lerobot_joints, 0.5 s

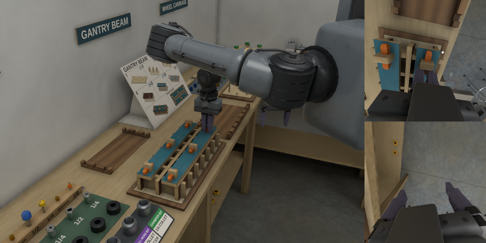R joints 21 3 -16 87 29 -109 13, 531 -194 853, 0 0 -100, -43 -90 0, 94. L joints 99 32 -114 99 -71 5 107, 481 184 944, -2 1 -100, -76 -65 1, 11. Torso joints 451. Base. Camera -483 755 1551, 80 -39 -46, -44 -90 -1
{"right_j1.pos": 21.4, "right_j2.pos": 3.2, "right_j3.pos": -16.4, "right_j4.pos": 86.6, "right_j5.pos": 28.6, "right_j6.pos": -108.6, "right_j7.pos": 12.7, "right_grip.pos": 100, "left_j1.pos": 98.9, "left_j2.pos": 32.1, "left_j3.pos": -114.4, "left_j4.pos": 99.4, "left_j5.pos": -70.6, "left_j6.pos": 5.0, "left_j7.pos": 106.5, "left_grip.pos": 11, "t1.pos": 450.8, "forward.pos": 0.0, "left.pos": 0.0, "turn_left.pos": 0.0}

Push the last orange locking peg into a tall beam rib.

{"right_j1.pos": 21.4, "right_j2.pos": 3.3, "right_j3.pos": -16.5, "right_j4.pos": 86.8, "right_j5.pos": 28.6, "right_j6.pos": -108.8, "right_j7.pos": 12.7, "right_grip.pos": 100, "left_j1.pos": 100.1, "left_j2.pos": 33.6, "left_j3.pos": -115.8, "left_j4.pos": 101.7, "left_j5.pos": -68.7, "left_j6.pos": 4.6, "left_j7.pos": 107.0, "left_grip.pos": 0, "t1.pos": 449.7, "forward.pos": 0.1, "left.pos": -0.1, "turn_left.pos": 0.0}
